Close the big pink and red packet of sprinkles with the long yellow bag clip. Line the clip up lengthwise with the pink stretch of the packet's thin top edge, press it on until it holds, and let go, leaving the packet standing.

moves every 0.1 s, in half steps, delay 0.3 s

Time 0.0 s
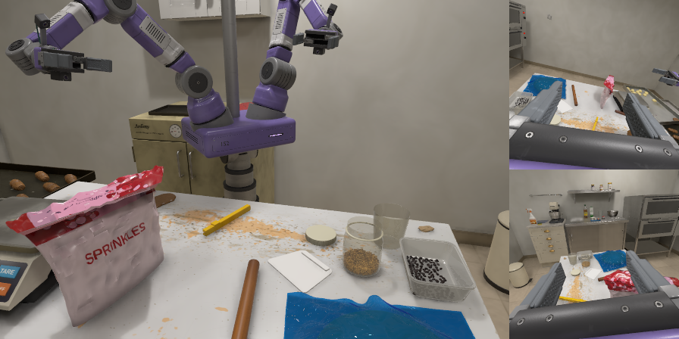C520 R409507446590507456458485411094e399469523 L542498509460507409409489539094e538453619

hold
R500506500 L500504500
R500518500e500518500 L500518500e500518500
R500534500e500536500 L500536500e500536500
R500546500e500546500 L500548500e502544498
R500550500e498544498 L500550500e505542495
R500548500e498544498 L500546500e503540496
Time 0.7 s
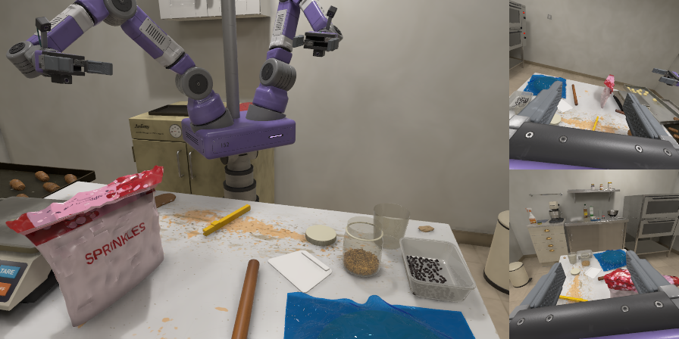C520 R409511446590507456458485411094e399472523 L542503509460507409409489539094e538457619

R500544500e498542500 L500544500e500540498
R500540500e500540500 L500540500e500540500
R500536500e502538500 L500536500e498540502
R500526500e504536503 L500526500e492542509
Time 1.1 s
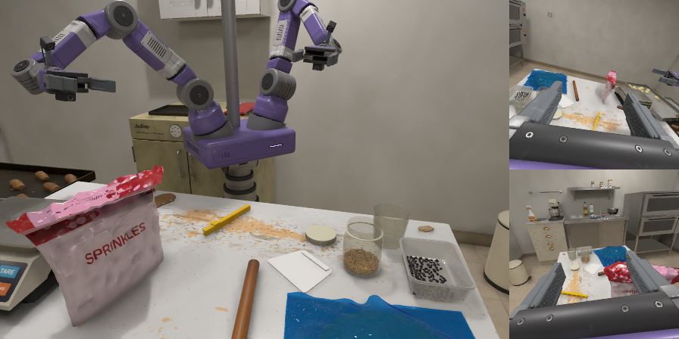C520 R409521446590507456458485411094e398482523 L542513509460507409409489539094e539466618

L500512500
hold
hold
hold
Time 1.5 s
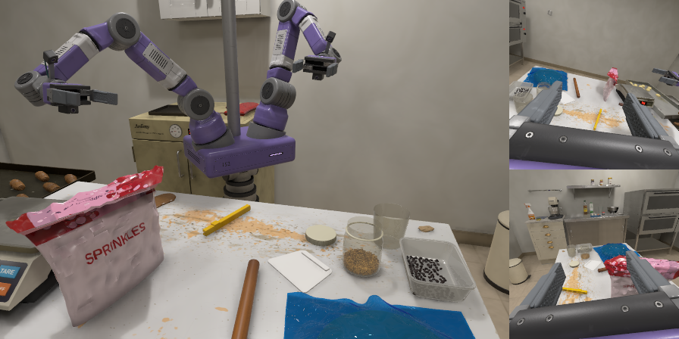C520 R409527446590507456458486411094e399489523 L542518509460507409409489539094e538474619

hold
L494508475505502497460
L488518447509504493460
L483526422514506490460
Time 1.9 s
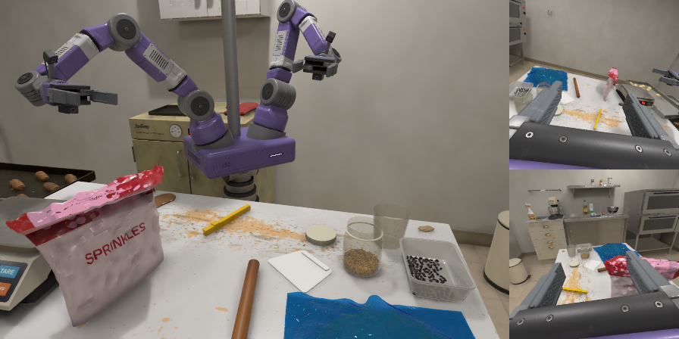C520 R409527446590507456458485411094e399488523 L542518509460507409409489539094e538473619

L479532407518506487466
L474536402521506485500
L472538402521506485500
L467542405521506485500
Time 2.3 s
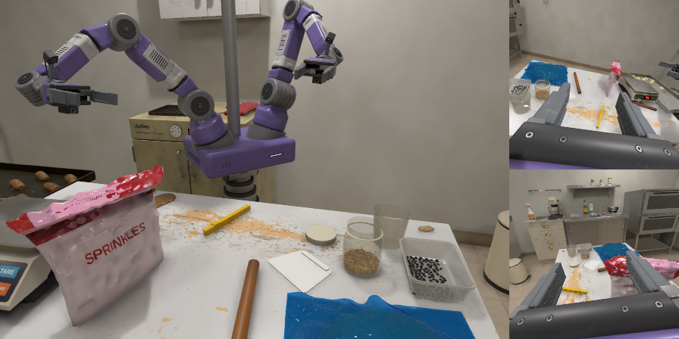C520 R409527446590507456458485411094e399488523 L539523494457519412410492542057e546472606

L464544409521506483500
L458548414523508484500
L453554419523508484500
L445560428523506484500
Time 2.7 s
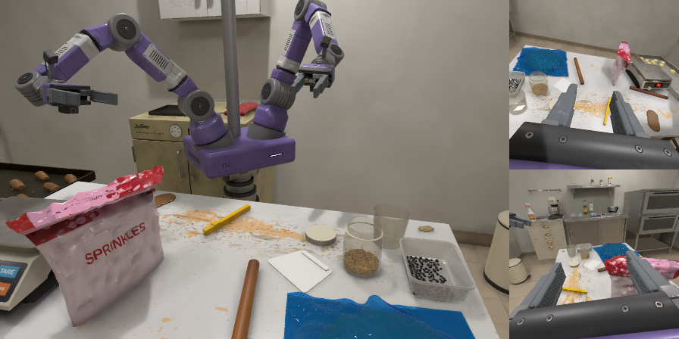C520 R409527446590507456457485411094e399488523 L531532473456537418411495546052e553474586

L439564437523506482500
L431566450523508482500
L427570462523508482500
L425572473523508484500
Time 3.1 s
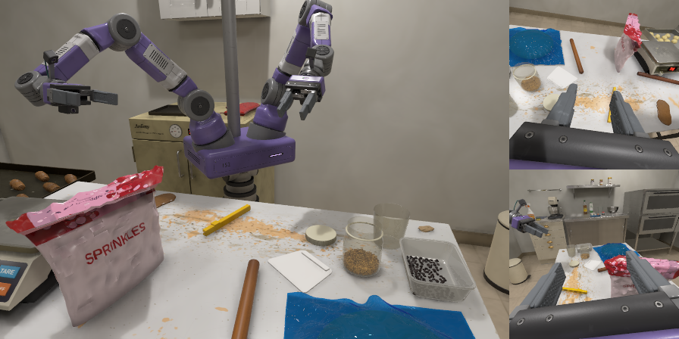C520 R409527446590507456457485411094e399488523 L518547456458558430414498551052e551477566

L422574481523508484500
L421574489523506484500
L420574495521506483500
L423574497519506485500
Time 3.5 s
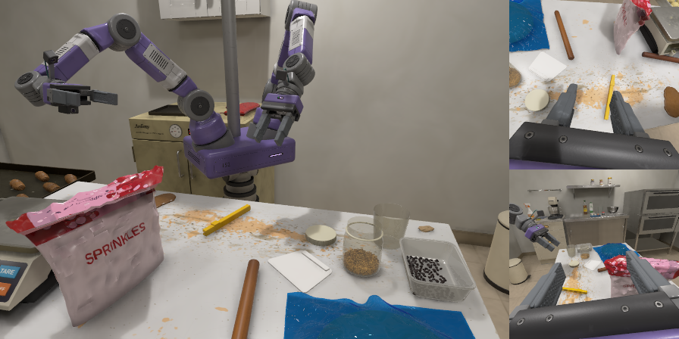C520 R409527446590507456457485411094e399488523 L503560451461572443417499556052e534481549

L431576499518506487500
L448580495516506488500
L465580492514506490500
L481572491509504493500
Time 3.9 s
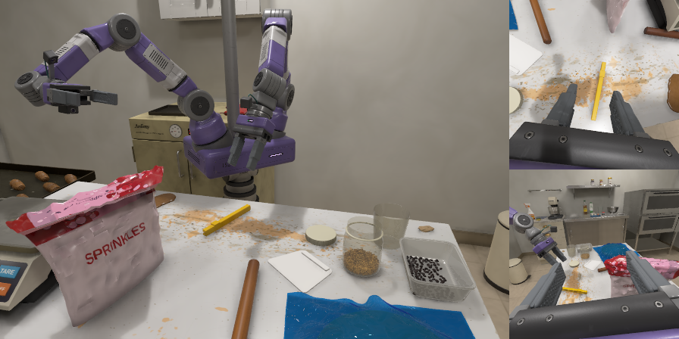C520 R409527446590507456457485411094e399488523 L485579451468585458420500560052e515488539

L491556492507502495500
L496530497
hold
L500500500
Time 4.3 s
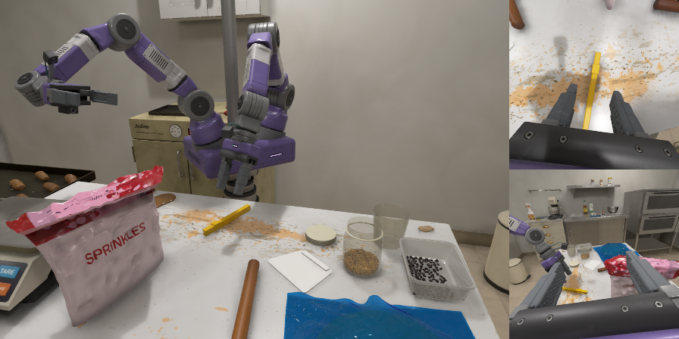C520 R409527446590507456458485411094e399488523 L482593449472589465422500562052e507497531

hold
L500504500500500500486
L498516498
L497532495
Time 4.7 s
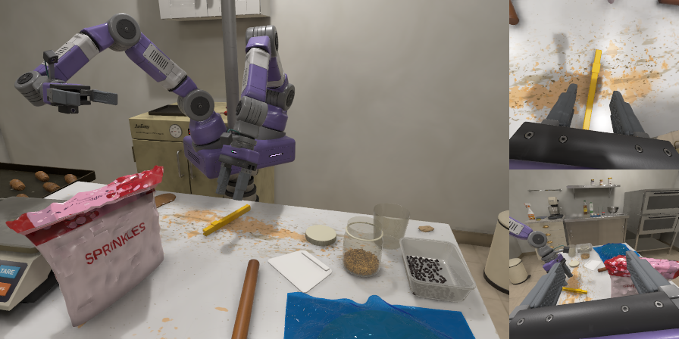C520 R409527446590507456458485411094e399488523 L482593449472589465422500562052e507498531

L495544493
L493548491
L493544491
L495538493
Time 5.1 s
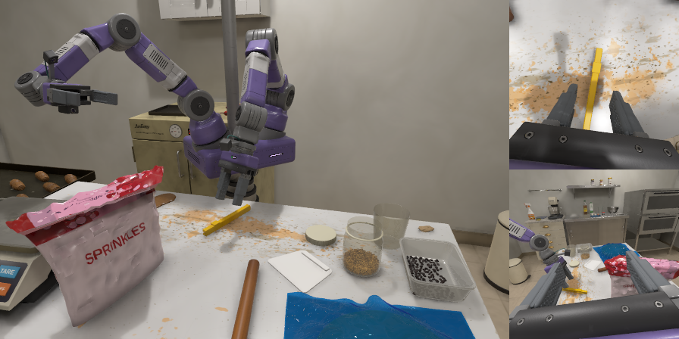C520 R409527446590507456458485411094e399488523 L481599448472589465422500562038e507502528

L497530495
L497520495
L496510497
hold
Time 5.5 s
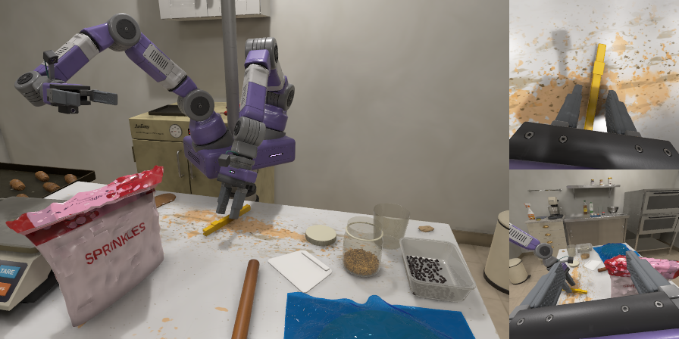C520 R409527446590507456458485411094e399488523 L480608446472589465422500562038e506507524

L500500500
L500500500500500500462
hold
hold
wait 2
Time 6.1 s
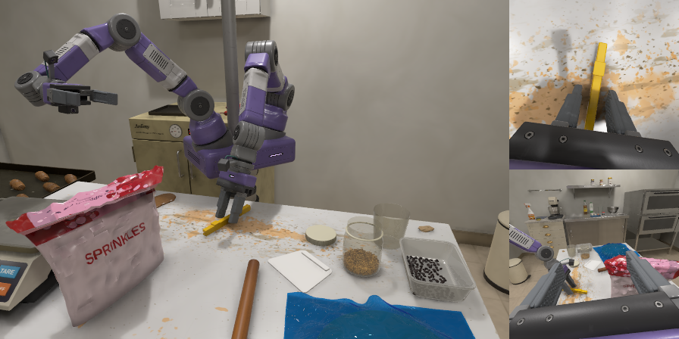C520 R409527446590507456458485411094e399488523 L479609446472589465422500562038e506509524

hold
hold
hold
L500480500
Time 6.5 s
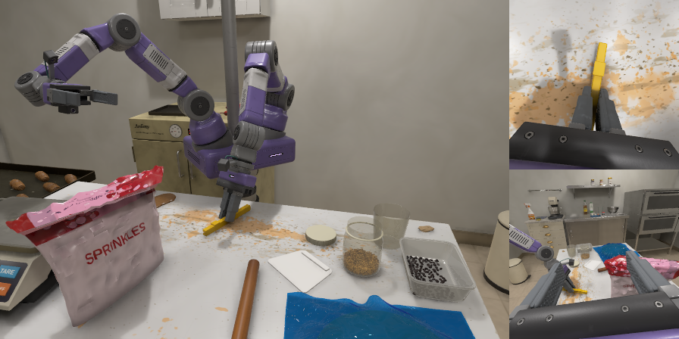C520 R409527446590507456458485411094e399488523 L479609446472589465422500562012e506509524

L500462498
L500468498e486484514
Le474496510
L500500500e466504509
Le464506508
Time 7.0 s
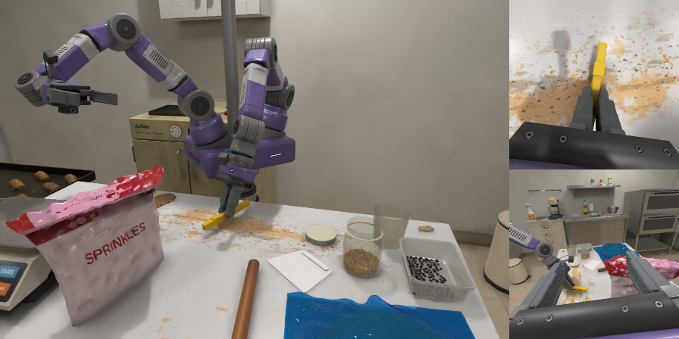C520 R409527446590507456458485411094e399488523 L479603446472589465422500562012e505506526

R500500500500500500460 Le464508508
R514508498504500503460 L504482490496496501500
R537524496511498510460 L510456477491490505500
R562540494518496515461 L519440459484484510500
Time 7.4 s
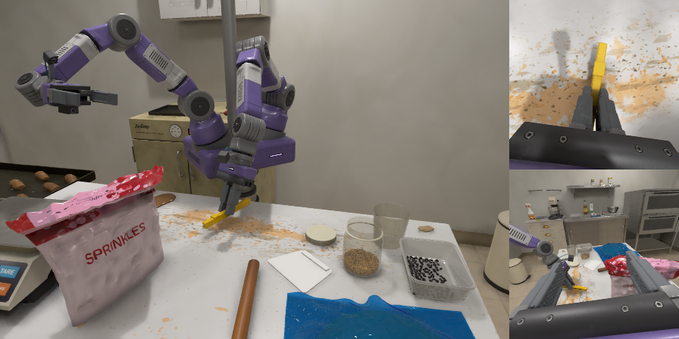C520 R409527446590507456457486411093e399489523 L479603446472589464422500562012e497507527

R578552493523494520500 L525446445480480513500
R588558492526494525500 L531452438477476514500
R592560495524494528500 L536450439477474514500
R591558501519494530500 L546450445477472514500
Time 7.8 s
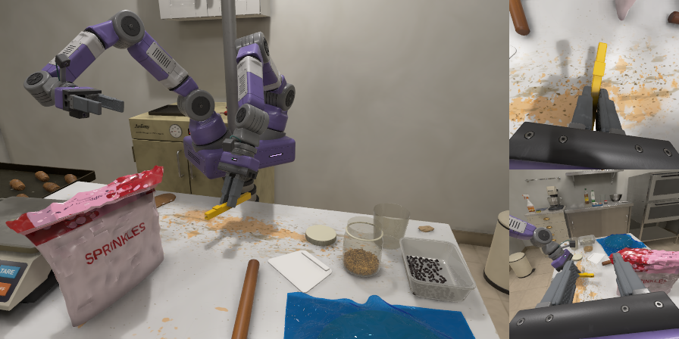C520 R421535444589521460461492408046e403486523 L483593438471583453415501553012e501503528

R590558505517492531500 L551450448478470513500
R590554507513492535500 L559450451480468511500
R590552509508492536500 L563450452480468511500
R587548510502490535500 L568450459482468509500
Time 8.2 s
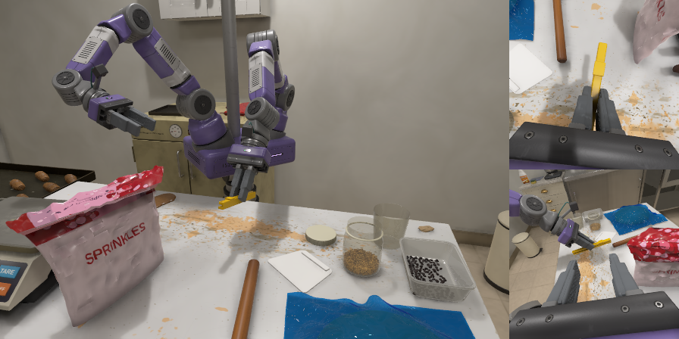C520 R441548444584545470467499406046e410482522 L492582426474571434406498535012e510501528

R587544510498488536500 L575452464484468510500
R583540512494490536500 L578454470484468510500e599502500
R583534512488490535500 L587454476487466508500e595504504
R584528510485488532500 L590454481487464508500e558502506
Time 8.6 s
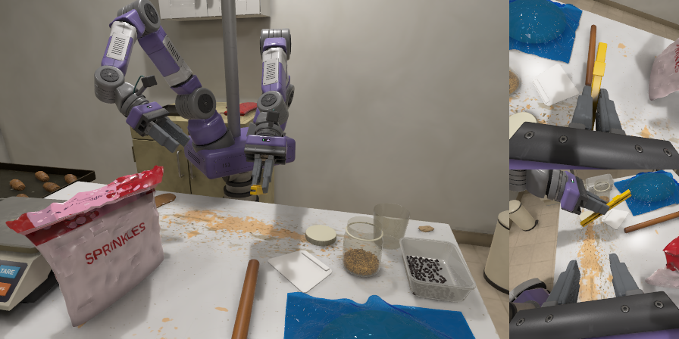C520 R460558446572566478475494403046e416479522 L506572416487560421401494512012e520500528

R578526509483488530500 L587460488489464506500e529498507
R575522510479488527500 L590462495491464507500e521494510
R577516511476486524500 L595466502493464507500e514492511
R576510509474486520500 L594472508495464507500
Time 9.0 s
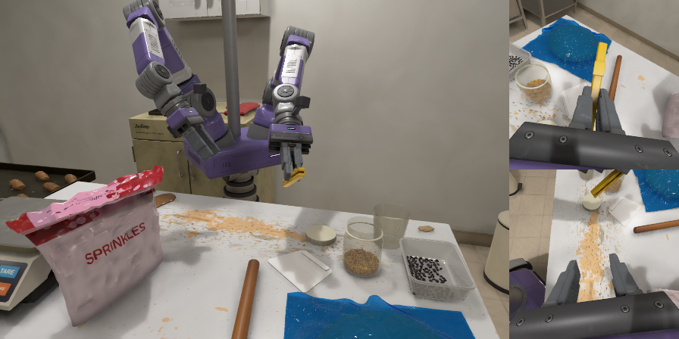C520 R478565448556579476486480403046e420478520 L525563412505552415402488487012e535500529

R570504508473488516500 L583476512497466508500
R563502509474490512500 L575480514497470506500
R558498508476490508500 L568484517499474506500
R552498507481490507500 L560488518501476506500
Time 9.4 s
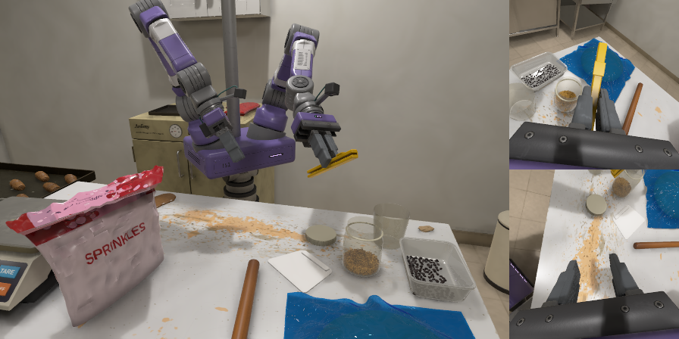C520 R494568449546582466500461408046e427478517 L545556413525549417409482462012e538498531

R546498506481490507500 L554490519501478504500
R537498506485492506500 L542492517500484502500
R527496507489496502500 L530494513500488502500
R519498505492496501500 L521496510502490502500
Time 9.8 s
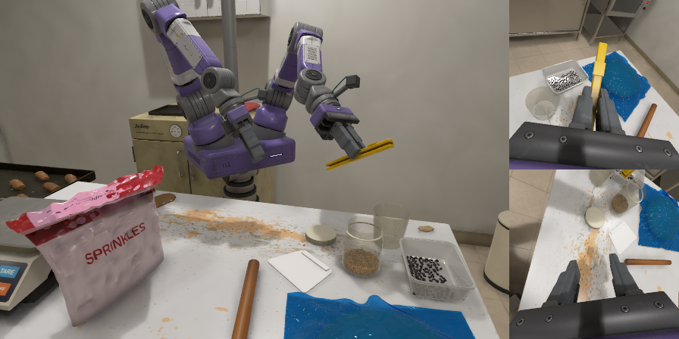C520 R507567451544578456511446416046e436476517 L559553417539551423419478445012e541497532

R521506508494494501500e542490515 L519496509502492502500
R521504506494496501500e559488526 L521496510502492502500
R520492503492496501500e564486541 L521496510502490502500
R518490503492496501500e560490540 L519494509500492502500
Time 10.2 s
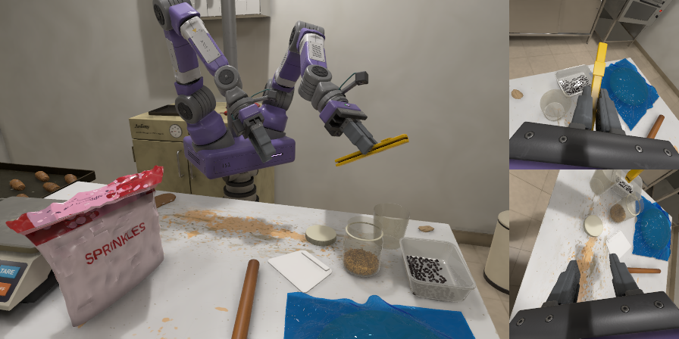C520 R511568452545576453514442420046e445474520 L564552419543551426423477440012e542497533

R516492503492498499500e555494535 L518494511500492502500
R528494505488496500500e568500542 L532494517501488504500
R553488511478488500500e596508558 L553488533505476507500
R574484518470482499500e608516571 L573482551506468511500
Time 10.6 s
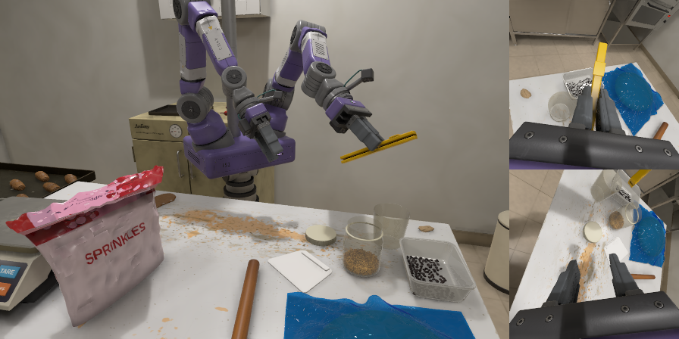C520 R515567453546573450516438423046e457472527 L568551421546553429428476435012e543496534

R579480523466482496500e598522569 L575484561508466513500
R577480527468482495500e586528567 L568490564510466514500
R576478531469480491500 L560494567512466514500
R577478537471478489500 L555500570514466514500
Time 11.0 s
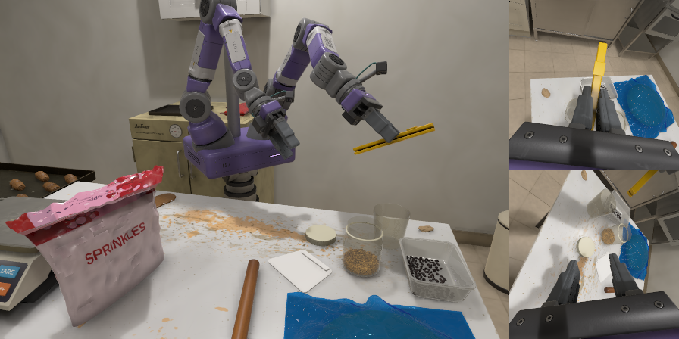C520 R531563457554560441524422442046e478474540 L584548433557560444447474419012e547494537

R575478539472478487500e558538554 L551504573513468516500
R572478540474478488500e555540550 L544506576513470518500
R572478544474476486500e545538544 L538504577515470519500
R569476548476474484500e537534535 L529504580517472521500
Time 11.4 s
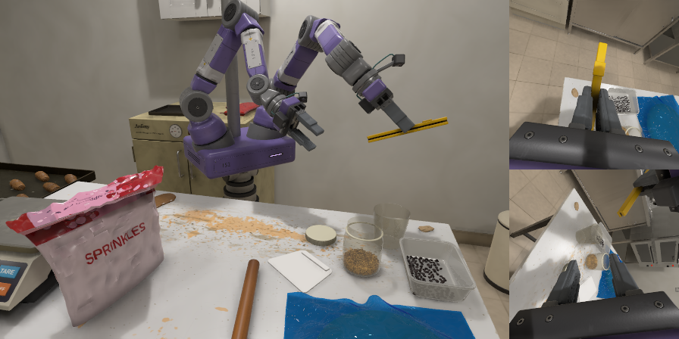C520 R547558465568543440525410464046e492482553 L595548448560572464471478407012e551493541

R562476553479474482500e530532529 L521504581517474521500
R562474555481474481500e526528525 L515502582516474523500
R560476557481474481500e525528520 L509504583518476525500
R556478552481476483500e522526514 L504504574518480525500
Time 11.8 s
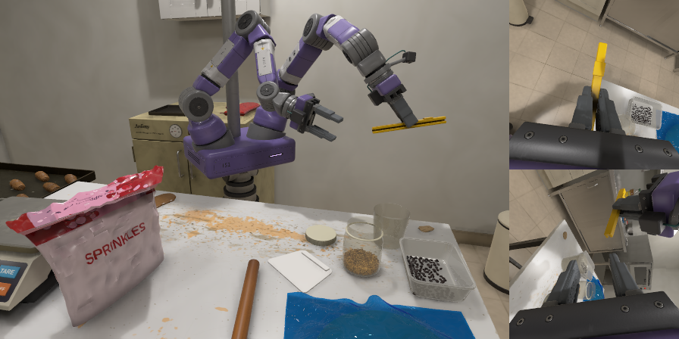C520 R560553474580526447520404482046e501489561 L601549463555582483491485402012e556491546

R545482544484480487500e518522511 L502502561515484521500
R531488532489484490500e513516506 L501500545510488514500
R515494517 L498500522505494507500
hold
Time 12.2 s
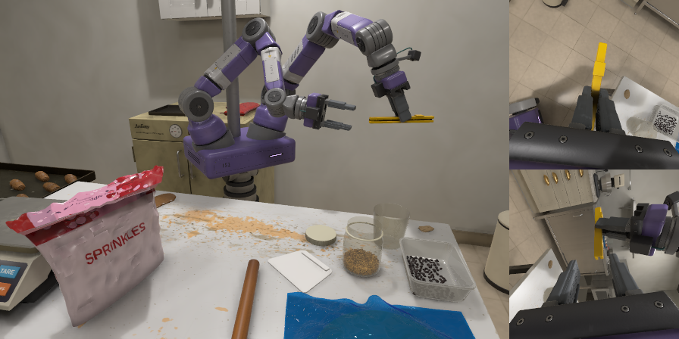C520 R572548485591510459510401498046e505495565 L603549478541591501508497400012e559490550

hold
hold
R517500493500500500496
R537502486
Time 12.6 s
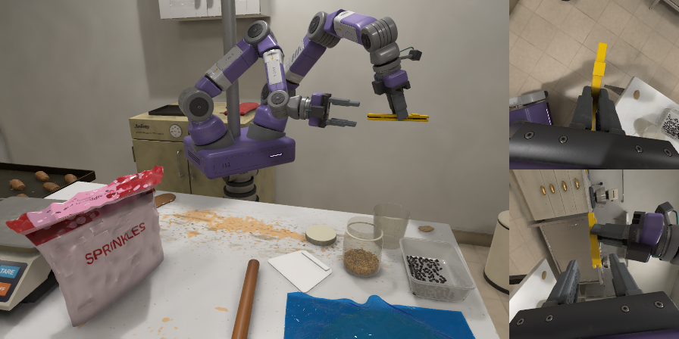C520 R574548487592507462508400501046e506496565 L602549481538592504510500401012e560490551

R548502482
R550502482e520520487
R539502484
R526502490
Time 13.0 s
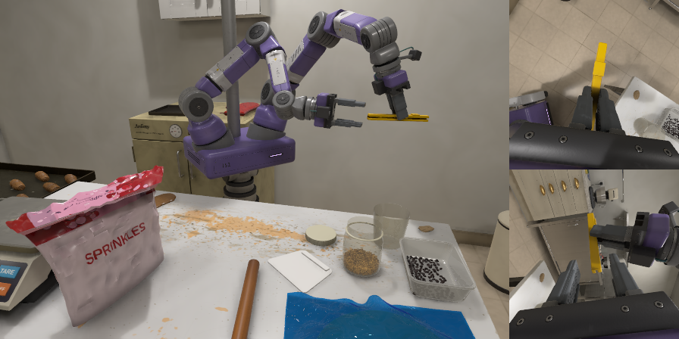C520 R580548484592507463508400501042e508497562 L603550481538592504510500401012e560490551

R511502494
R504500499
hold
R500498500500500500460
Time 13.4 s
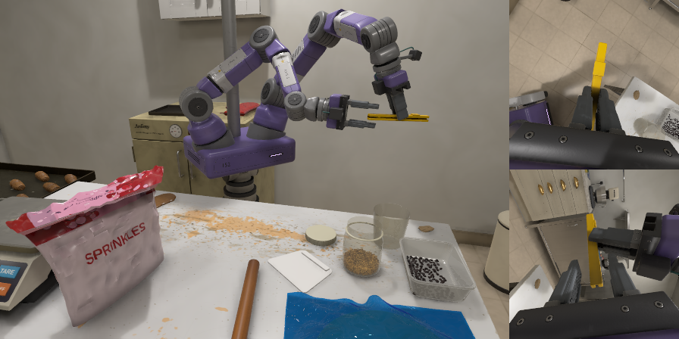C520 R587548482592507462508400501042e511500560 L603550481538592504510500401012e560490551

R500498500500500500460
R500500500500500500460
R500500500500500500463
R500500500
hold
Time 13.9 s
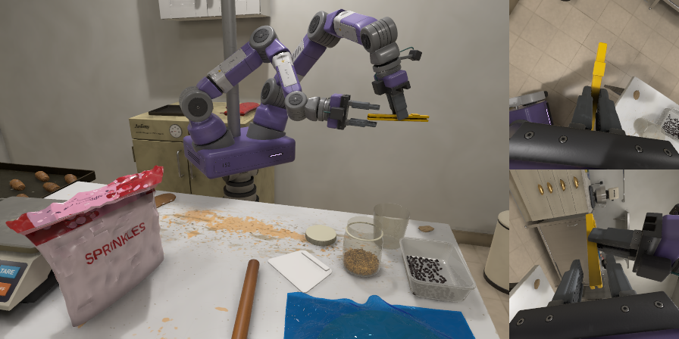C520 R587548482592507462508400501023e511500560 L603549481538592504510500401012e560490551

hold
hold
hold
hold
L500502500500500500535
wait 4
L502500500
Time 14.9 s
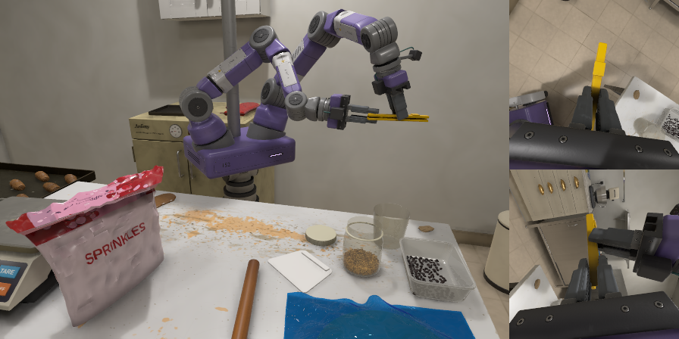C520 R587548482592507462508400501016e510500560 L602550481538592504510500401012e560490551

hold
hold
hold
hold
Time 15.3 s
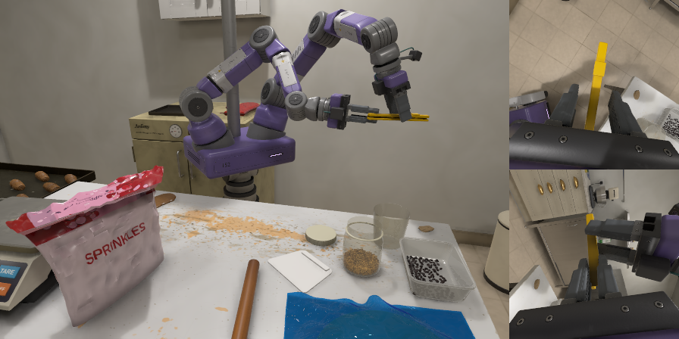C520 R587548482592507462508400501016e510500560 L603550481538592504510500401047e560490551

L498492500
L496478499
Re496492489 L496474499
Re483474467
R500502500e472460449 L498496500
Re465460440
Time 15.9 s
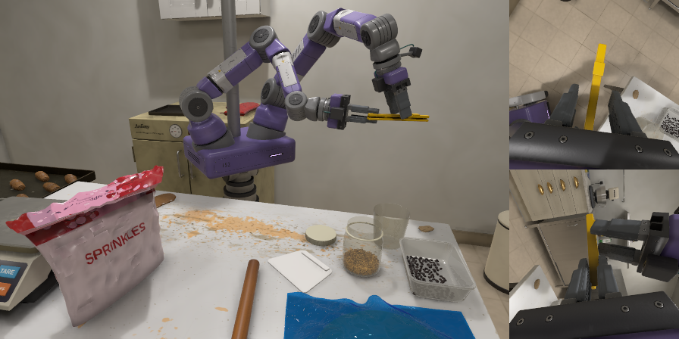C520 R587548482592507462508400501016e510499560 L602546481538592504510500401047e559489551

Re466464438 L500500500
Re466468438
R500498500e466474438
Re467480440
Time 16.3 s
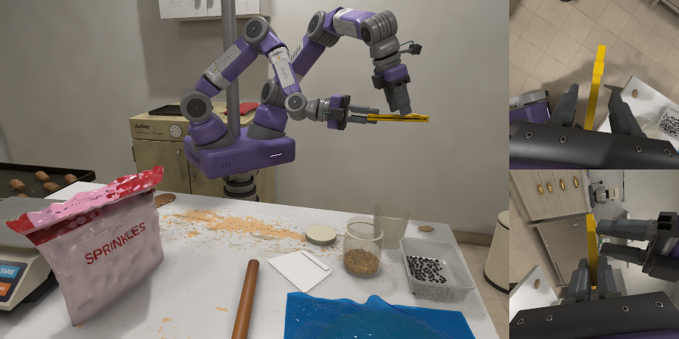C520 R587548482592507462507400501016e503491548 L602546481538592504510500401047e559489551

R494500497500502500500e470484450 L498492500
R473502489502510500500e477486478 L496468501
R450506482502520502500 L497448504
R430508472504528503500 L511444510
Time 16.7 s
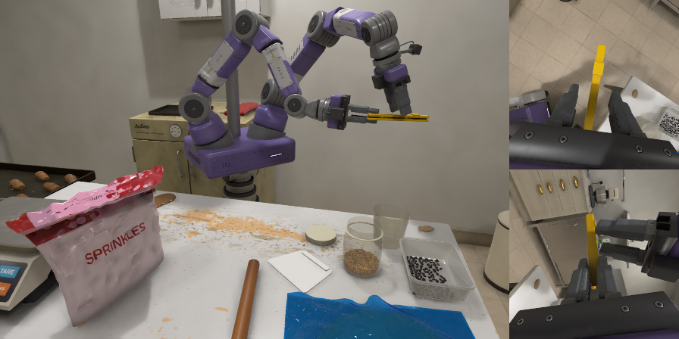C520 R586548481592507461507400501016e496487536 L602545481538592504510500401047e559489551

R416514466505534505500 L528454517
R411514461505538505500e486486526 L548466526
R409512465503538505500e489488531 L558474532
R409512465503540505500e490490525 L554480531
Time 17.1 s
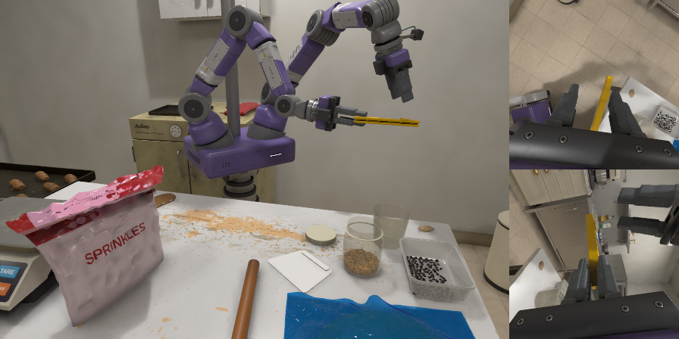C520 R572550476583510445509401496016e492483538 L604534483538592504510500401047e559488552

R407512464506540503500e490492521 L539486523
R405514464506540503500e493494519 L518494511
R407512464503538505500e495496517
R407512464503538505500e498496514 L500500500
